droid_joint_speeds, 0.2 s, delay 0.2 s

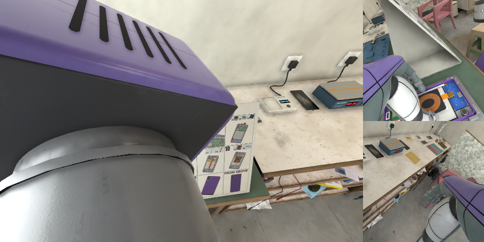R joints 123 24 -65 126 -97 114 -83, 355 -11 1254, 0 0 -100, 100 0 0, 96, tips 15 -12 123, 21 106 124, 4 106 125, -13 107 122. L joints -11 86 -117 108 74 87 -20, -131 344 895, -2 -26 -97, -99 17 -2, 26, tips 15 -18 125, 15 -74 125, 6 -44 74, -10 -40 66. Torso joints 495. Base. Head 70 50. Camera 76 73 1384, 22 61 -76, 94 -34 0

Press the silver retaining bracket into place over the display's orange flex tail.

[0.00, 0.00, 0.00, 0.00, 0.00, 0.00, 0.00, 0.00, 0.000, 0.000, 0.000, 0.000, 0.000, 0.000, 0.000, 0.000, 0.000, 0.000, 0.000, 0.000, 0.04, 0.44, 0.07, 0.27, -0.16, -0.13, 0.17, 0.80, 0.000, -0.016, -0.005, 0.000, 0.016, -0.006, 0.000, 0.000, 0.000, 0.000, 0.000, -0.008, 0.000, 0.000, 0.000, 0.00, 0.00, 0.00]
